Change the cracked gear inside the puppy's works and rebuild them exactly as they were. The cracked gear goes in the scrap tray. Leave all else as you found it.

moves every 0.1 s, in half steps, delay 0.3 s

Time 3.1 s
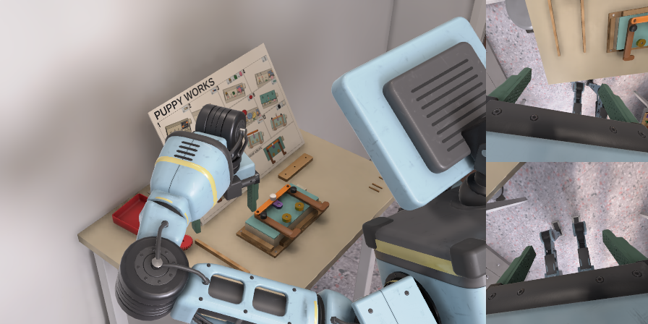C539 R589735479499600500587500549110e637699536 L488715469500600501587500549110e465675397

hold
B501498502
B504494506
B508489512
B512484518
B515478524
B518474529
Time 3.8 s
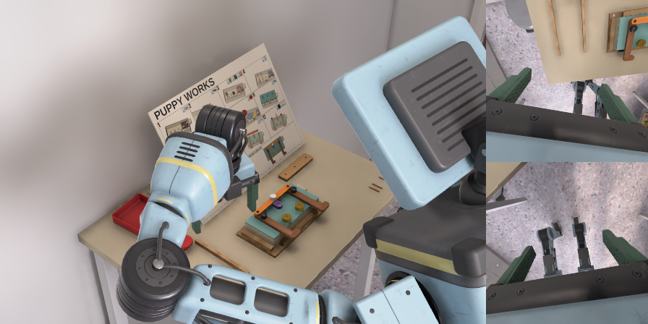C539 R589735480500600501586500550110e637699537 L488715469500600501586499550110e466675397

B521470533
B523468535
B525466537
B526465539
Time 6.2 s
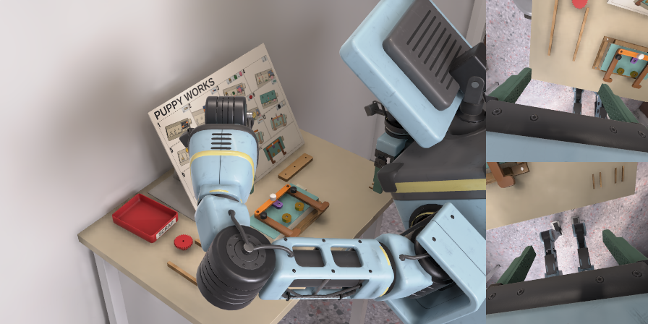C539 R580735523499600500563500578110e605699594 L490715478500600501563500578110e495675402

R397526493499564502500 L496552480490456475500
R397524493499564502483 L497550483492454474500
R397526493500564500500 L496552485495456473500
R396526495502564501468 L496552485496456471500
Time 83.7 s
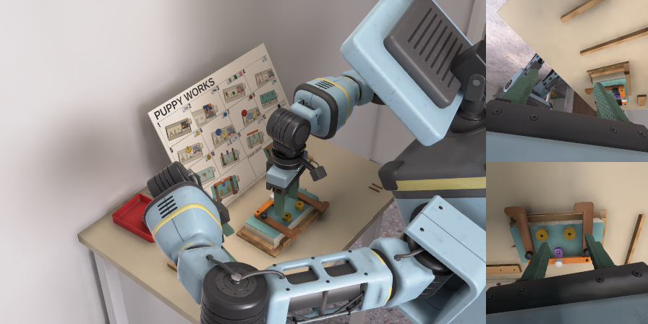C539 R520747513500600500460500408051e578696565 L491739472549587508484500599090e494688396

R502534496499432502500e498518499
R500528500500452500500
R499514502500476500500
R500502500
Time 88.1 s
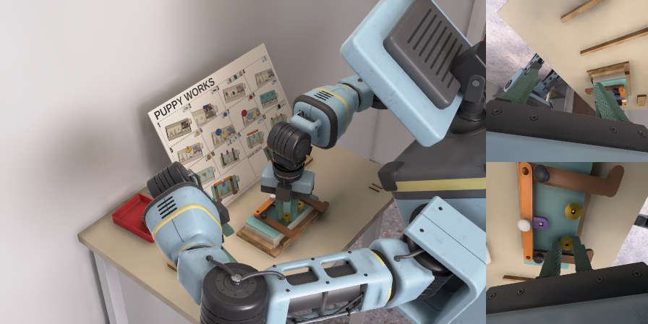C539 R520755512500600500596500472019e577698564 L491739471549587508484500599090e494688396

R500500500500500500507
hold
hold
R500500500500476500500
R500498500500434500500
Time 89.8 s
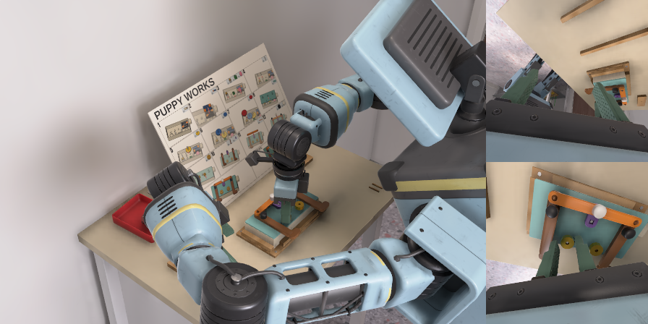C539 R520753512500600500508500600026e577698564 L491739471549587508484500599090e494688396

R500500500498394499500
R500500500498394499500e500498500
R500500500499394502500
R500500500499392502500
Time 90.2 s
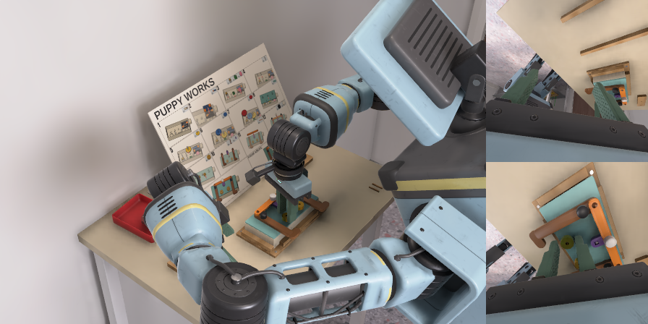C539 R520753512500600500435500576026e577699564 L491739471549587508484500599090e494688396

R500500500500392500500e502500501
R500500500500394500500
R500500500500394500500
R500502500498394499500e500500500
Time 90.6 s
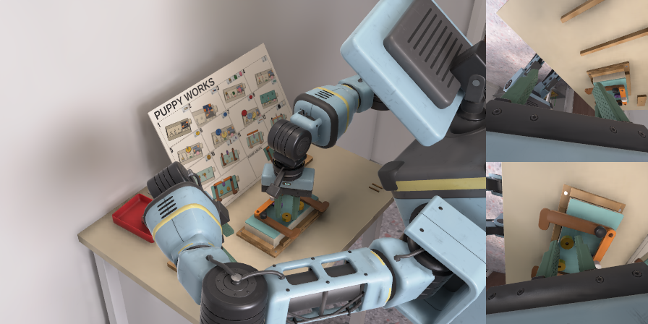C539 R520753512500600500402500518026e577699564 L491739471549587508484500599090e494688396

R500502500498394499500
R500502500500392500500
R500502500499394502500
R500502500497394501500e501498503
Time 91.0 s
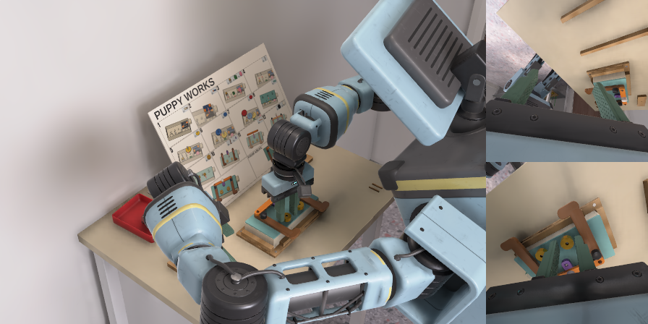C539 R520753512500600500418500443026e577699564 L491739471549587508484500599090e494688396

R500504500500394500500
R500504500500394500500
R500504500498418499500
R499502502500458500500
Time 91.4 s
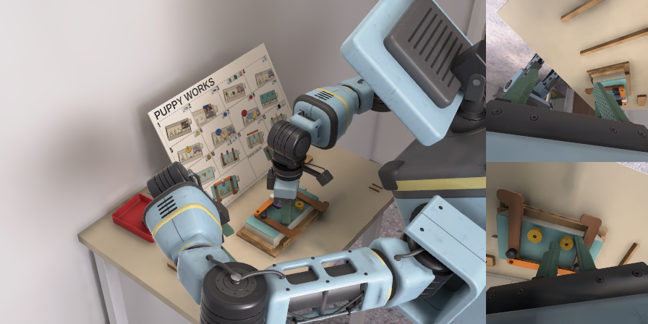C539 R520754512500600500483500402026e577700564 L491739471549587508484500599090e494688396

R500500500
hold
R500500500500502500485
hold
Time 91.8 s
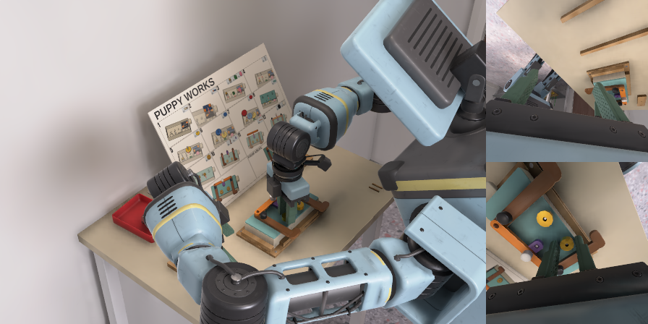C539 R520755512500600500547500412026e577700564 L491739472549587508484500599090e494688396

hold
hold
hold
hold
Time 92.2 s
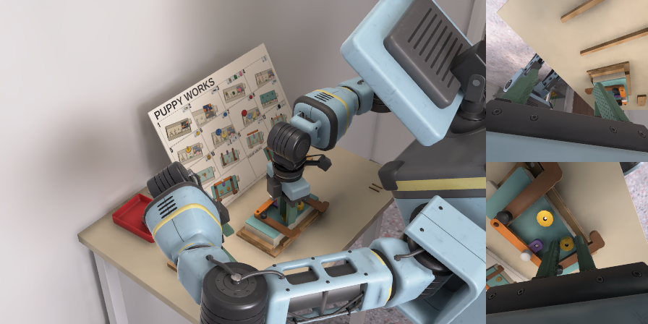C539 R520755512500600500548500412026e577700564 L491739472549587508484500599090e494688396

R500500500500522500500
R500500500500564500500e500494500
R500500500500596500500
R500500500500604500500
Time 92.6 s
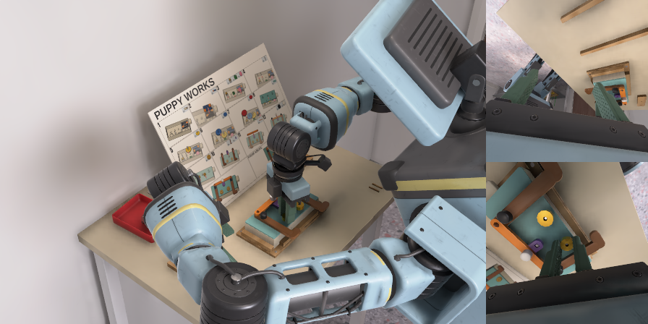C539 R520755512500600500546500411019e577700564 L491739471549587508484500599090e494688396

R500500500502606501500e500498500
R500500500502608501500
R500500500500606500500
R500500500501606498500e500496500
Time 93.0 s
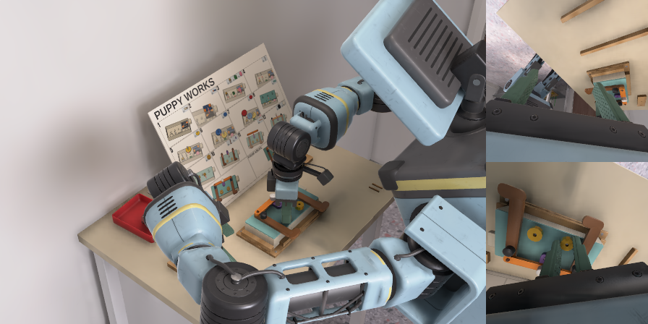C539 R520755512500600500480500402019e577700564 L491739471549587508484500599090e494688396

R500500500501608498500
R500500500503606499500
R500500500503606499500e499498497
R500500500501606498500
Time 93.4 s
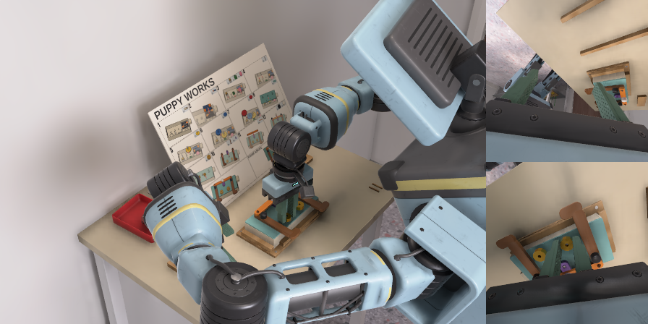C539 R520755512500600499417500445019e577700564 L491739472549587508484500599090e494688396

R500500500500608500500
R500500500500606500500e498496499
R500500500500606500500
R500500500501608498500
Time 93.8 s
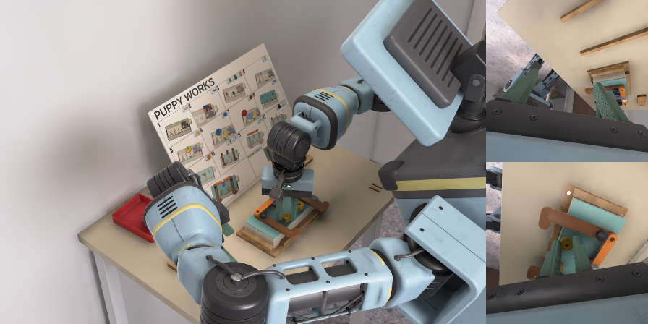C539 R520755512500600500402500520019e577700564 L491739471549587508484500599090e494688396

R500500500501608498500e499498497
R500500500502606501500
R500500500502606501500
R500500500503606499500e502498501
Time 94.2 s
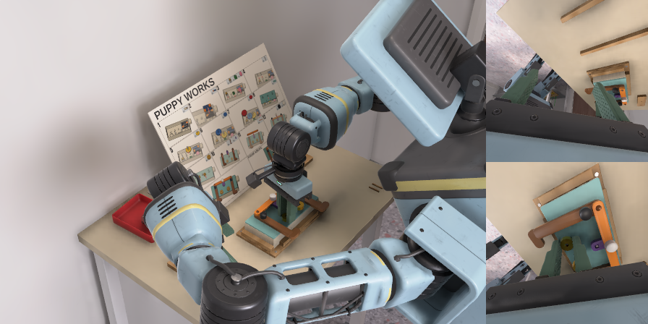C539 R520755512500600499445501584019e577700564 L491739472549587508484500599090e494688396

R500500500501606498500
R500500500500608500500
R500500500502608501500e500496500
R500500500503606499500
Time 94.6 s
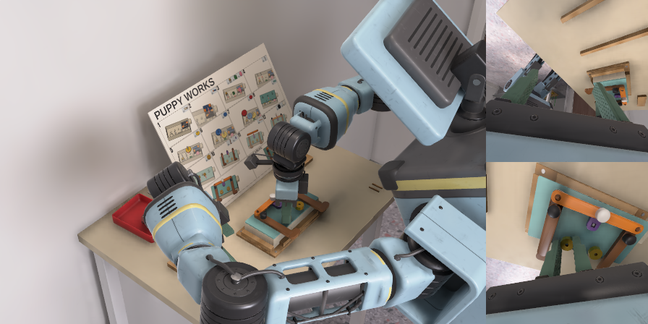C539 R520755512500600500510500599019e577699564 L491739472549587508484500599090e494688396

R500500500501604498500
R500500500500606500500e498496499
R500500500502608501500
R500500500502606501500
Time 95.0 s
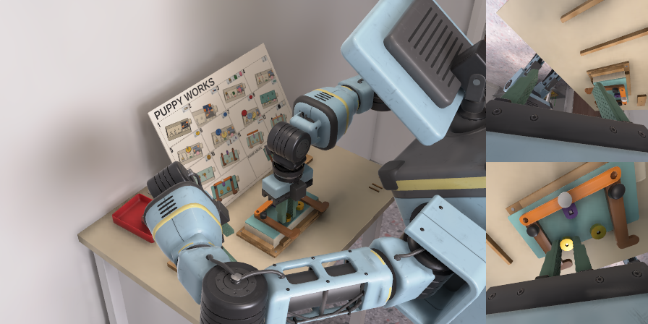C539 R520755512500600500583500555019e577699564 L491739471549587508484500599090e494688396

R500500500500582500500
R500500500500542500500
hold
hold
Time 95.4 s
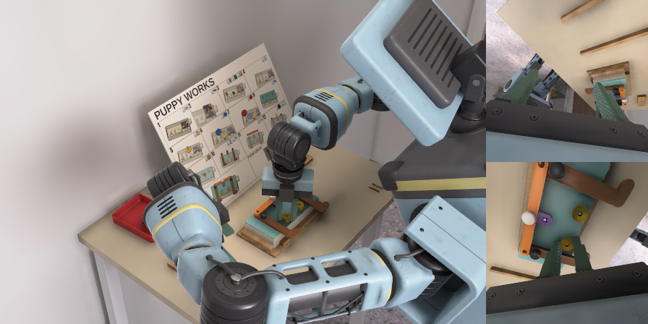C539 R520755512500600500598500482019e577699564 L491739472549587508484500599090e494688396

R500500500500500500510
R500500500500500500507
hold
hold
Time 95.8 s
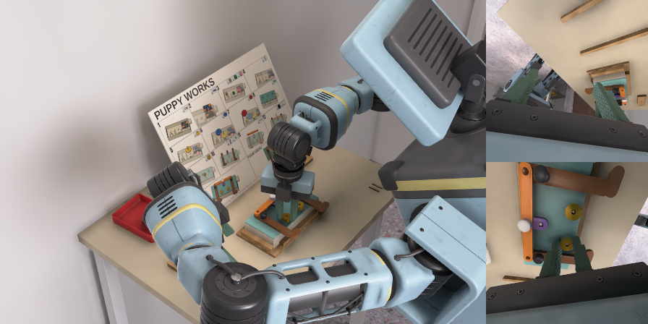C539 R520755512500600500596500472019e577700564 L491739472549587508484500599090e494688396

R500500500500492500500
R500498500500456500500e500492500
R500496500500418500500
R500496500500398500500
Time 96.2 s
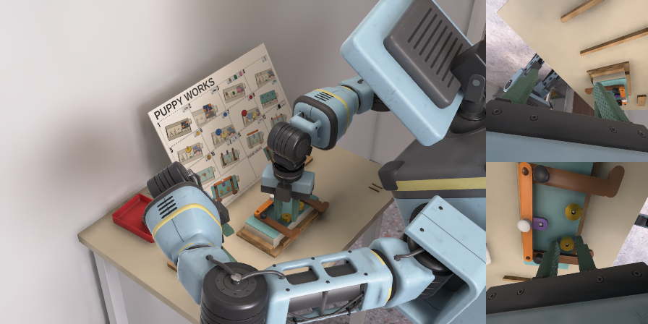C539 R520755512500600500596500472026e577700564 L491739471549587508484500599090e494688396

R500496500500394500500
R500496500498394499500e500496500
R500496500498394499500
R500498500500394500500
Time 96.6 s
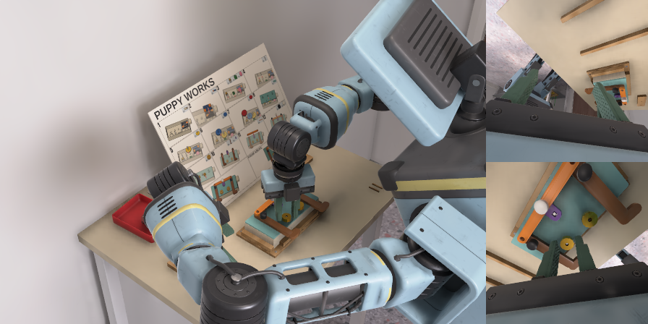C539 R520754512500600500595500531026e577699564 L491739471549587508484500599090e494688396

R500500500500394500500
R500500500500394500500e502498501
R500500500498394499500
R500500500498394499500
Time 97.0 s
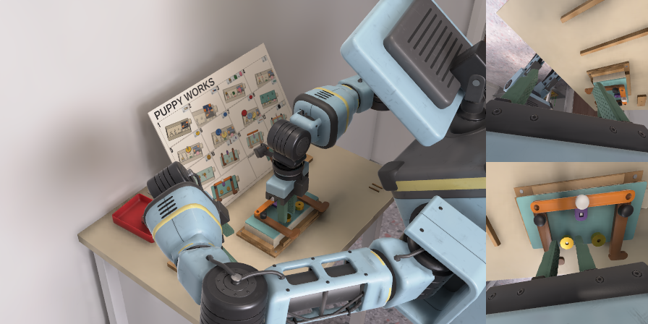C539 R520753512500600500545500589026e577699564 L491739472549587508484500599090e494688396

R500502500500394500500e500500500
R500500500499394502500
R500500500500394500500
R502500501500392500500e498498499
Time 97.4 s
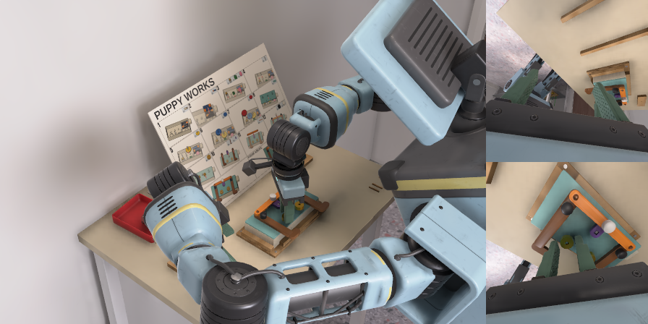C539 R520753512500600500469500595026e577699564 L491739471549587508484500599090e494688396

R500500500498394499500
R500500500498394499500
R500500500500394500500e502498501
R500500500499394502500
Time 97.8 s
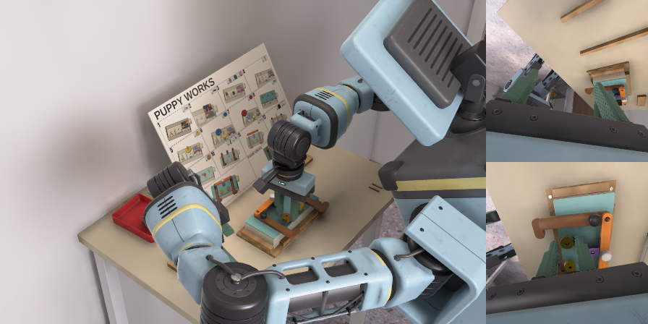C539 R520754512500600500416500554026e577699564 L491739472549587508484500599090e494688396

R500500500499394502500
R500500500498394499500
R500500500500394500500e500496500
R500502500500394500500
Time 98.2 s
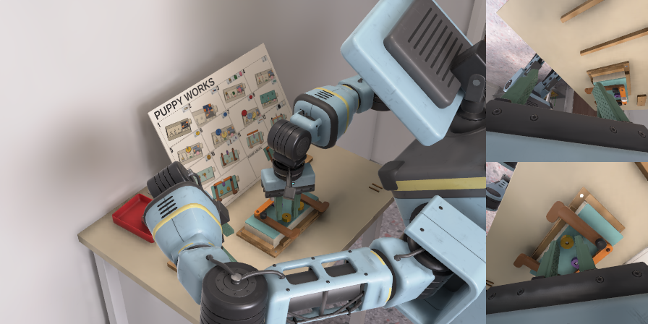C539 R520753512500600500405500469026e577699564 L491739471549587508484500599090e494688396

R500502500500392500500
R500504500498394499500
R500504500497394501500e498498499
R500504500499394502500
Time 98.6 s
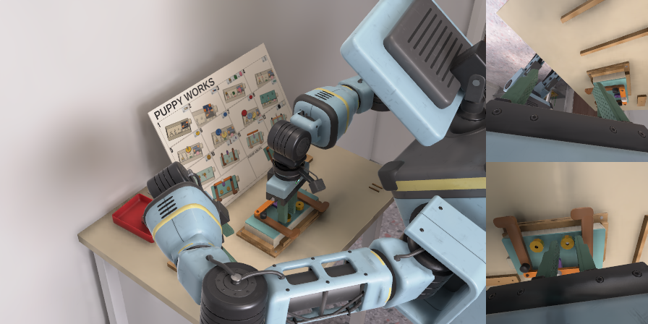C539 R520754512500600500454500411026e577699564 L491739471549587508484500599090e494688396

R500502500500400500500
R500502500500438500500
R500500500500476500500
R500500500
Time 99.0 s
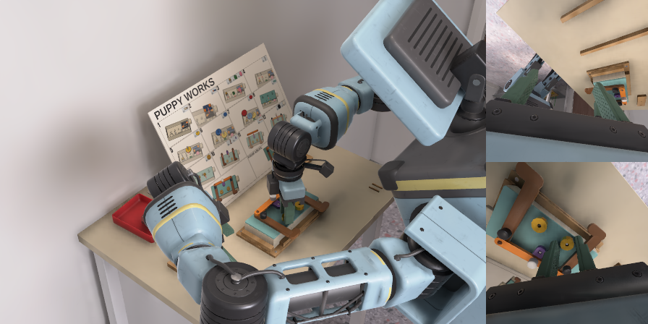C539 R520755512500600500531500405026e577700564 L491739472549587508484500599090e494688396

R500500500500500500484
hold
hold
hold
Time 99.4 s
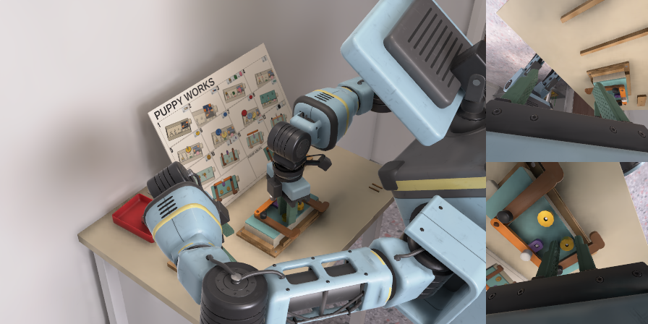C539 R520755512500600500548500412026e577700564 L491739472549587508484500599090e494688396

R500500500500508500500
R500500500500544500500
R500500500500584500500e498496499
R500500500500602500500
